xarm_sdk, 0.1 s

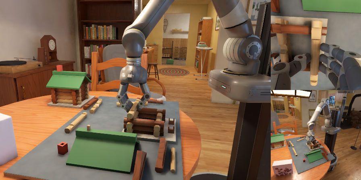R 527 46 118, -1 1 -100, 97 -24 -1, 18, tips 0 -23 175, 30 18 178, 0 18 178, -30 18 178. Base. Camera 566 832 404, -6 -96 -27, -100 5 2
arm.set_servo_cartesian([526.9, 46.4, 118.3, -179.3, -0.2, 75.9])
arm.set_gripper_position(100)
arm.move_thumb(0.0, -23.2, 175.2)
arm.move_index(30.3, 17.9, 177.7)
arm.move_middle(0.0, 17.9, 177.8)
arm.move_ring(-30.3, 17.9, 177.5)
base.move(0.0, 0.0, 0.0)

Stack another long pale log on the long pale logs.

arm.set_servo_cartesian([528.8, 48.7, 109.2, -177.5, -0.1, 75.9])
arm.set_gripper_position(16)
arm.move_thumb(0.0, -11.9, 170.9)
arm.move_index(30.3, 12.2, 175.6)
arm.move_middle(0.0, 11.1, 175.3)
arm.move_ring(-30.3, 11.8, 175.7)
